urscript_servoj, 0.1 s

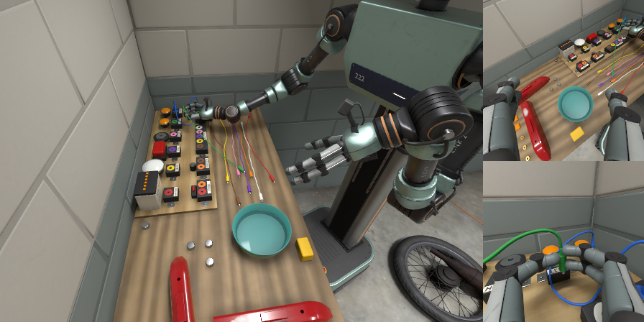R joints -4 33 69 94 32 36, 544 -636 95, 78 -62 -5, -62 -78 1, 4, tips 0 -13 130, 12 6 131, -12 9 131. L joints 22 4 136 40 -109 60, 499 115 365, 56 -56 -61, -79 -57 -22, 126, tips 0 75 145, 12 -74 147, -12 -74 147. Torso joints 783. Base. Camera 811 386 710, -37 -64 -67, -88 48 2
servoj([-0.0640, 0.5765, 1.2093, 1.6451, 0.5555, 0.6343]) # right
rq_move(248) # right
set_thumb([0.000, -0.013, 0.130]) # right
set_index([0.012, 0.006, 0.131]) # right
set_middle([-0.012, 0.009, 0.131]) # right
servoj([0.3865, 0.0754, 2.3719, 0.7040, -1.8991, 1.0526]) # left
rq_move(0) # left
set_thumb([0.000, 0.075, 0.145]) # left
set_index([0.012, -0.074, 0.147]) # left
set_middle([-0.012, -0.074, 0.147]) # left
set_torso([0.783])
set_base([0.000, 0.000, 0.0000])

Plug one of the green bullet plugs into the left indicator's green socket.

servoj([0.1117, 0.5469, 1.0393, 1.6335, 0.4706, 0.5720]) # right
rq_move(255) # right
set_thumb([0.000, 0.001, 0.121]) # right
set_index([0.012, -0.006, 0.124]) # right
set_middle([-0.012, -0.003, 0.124]) # right
servoj([0.3853, 0.0756, 2.3753, 0.7052, -1.9002, 1.0540]) # left
set_base([0.000, 0.000, 0.0003])
